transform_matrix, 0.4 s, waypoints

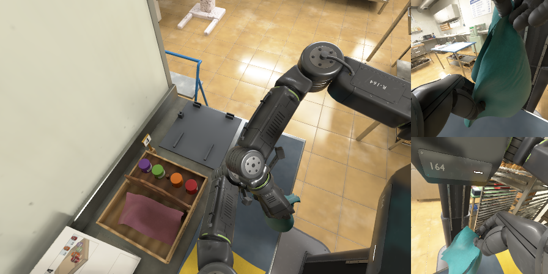R 295 9 262, -32 -38 -87, -77 64 0, 0, tips 14 40 101, 17 50 105, 3 46 104, -11 43 102, -23 45 92. L 340 -17 122, -43 23 -87, 48 88 0, 0, tips 14 -38 101, 18 -49 104, 4 -52 104, -10 -50 102, -24 -52 92. Base. Camera 391 239 857, 29 -44 -85, -86 -51 -3
right matrix: -0.554 -0.770 -0.317 0.295 -0.670 0.638 -0.380 0.009 0.495 0.002 -0.869 0.262; gripper: 0.000; thumb: 0.014 0.040 0.101; index: 0.017 0.050 0.105; middle: 0.003 0.046 0.104; ring: -0.011 0.043 0.102; little: -0.023 0.045 0.092
left matrix: -0.767 0.480 -0.425 0.340 0.421 0.877 0.232 -0.017 0.484 -0.001 -0.875 0.122; gripper: 0.000; thumb: 0.014 -0.038 0.101; index: 0.018 -0.049 0.104; middle: 0.004 -0.052 0.104; ring: -0.010 -0.050 0.102; little: -0.024 -0.052 0.092
base: 0.000 0.000 0.000

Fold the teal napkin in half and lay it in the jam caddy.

right thumb: 0.014 0.047 0.098; index: 0.017 0.040 0.102; middle: 0.003 0.044 0.103; ring: -0.011 0.044 0.102
left thumb: 0.014 -0.045 0.099; index: 0.017 -0.043 0.102; middle: 0.004 -0.049 0.104; ring: -0.010 -0.047 0.102; little: -0.024 -0.049 0.092
